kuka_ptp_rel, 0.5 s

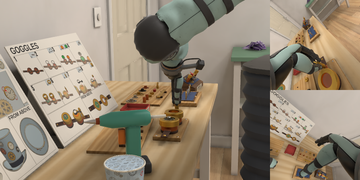R joints 123 43 -92 116 -124 89 -105, 405 1 406, 0 0 -100, 100 0 0, 81, tips 13 -10 103, 18 89 104, 3 90 105. L joints 40 45 -66 111 59 -56 29, 372 65 72, -1 1 -100, -51 86 1, 4, tips 13 -30 104, 21 -47 105, 5 -47 105. Torso joints 363. Camera -214 1082 374, 57 -79 -22, -81 -58 -3

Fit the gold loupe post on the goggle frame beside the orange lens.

L: PTP_REL {A1 -0.63, A2 0.19, A3 0.17, A4 -0.07, A5 -0.95, A6 0.98, A7 -0.58}
L: GRIP(0.0)
